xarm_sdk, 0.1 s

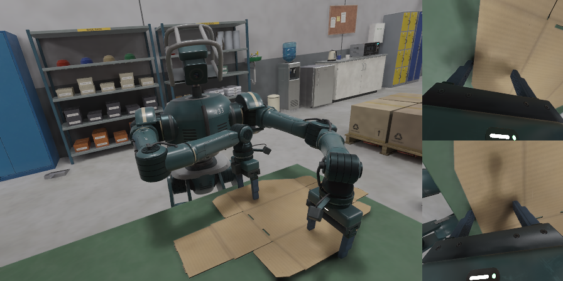R 294 90 19, 10 2 -99, 98 17 11, 85. L 573 182 19, -11 -2 -99, -98 -17 11, 85. Base. Camera 962 -172 475, -92 21 -34, 25 96 -10
right.set_servo_cartesian([294.4, 89.7, 19.0, 173.9, -0.1, 99.8])
right.set_gripper_position(656)
left.set_servo_cartesian([572.8, 181.7, 18.6, 173.7, 0.1, -80.2])
left.set_gripper_position(655)
base.move(0.0, 0.0, 0.0)

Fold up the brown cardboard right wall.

right.set_servo_cartesian([303.3, 90.9, 32.0, 173.9, -0.2, 99.8])
left.set_servo_cartesian([565.0, 179.6, 31.6, 173.7, 0.1, -80.2])
base.move(-0.1, -0.1, 0.0)
